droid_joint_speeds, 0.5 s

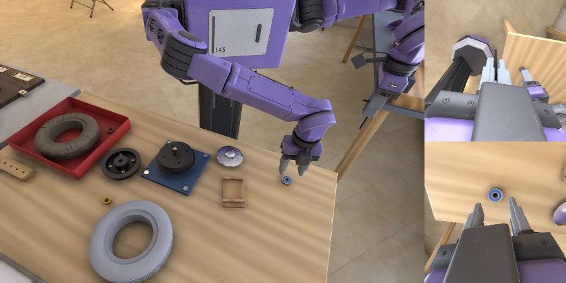R joints 97 -6 68 68 -50 -85 107, 490 101 62, 0 0 -100, -21 -98 0, 46. L joints 137 67 52 116 -38 -108 133, 440 300 227, 0 0 -100, 83 -56 0, 8. Torso joints 713. Base. Camera 872 -207 637, -67 12 -73, 15 99 2

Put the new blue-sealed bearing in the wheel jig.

[-0.16, -0.05, -0.08, -0.11, -0.13, 0.13, -0.08, 0.51, 0.01, 0.00, 0.00, 0.00, 0.02, -0.02, 0.01, 1.00, -0.006, 0.000, 0.000, 0.000]
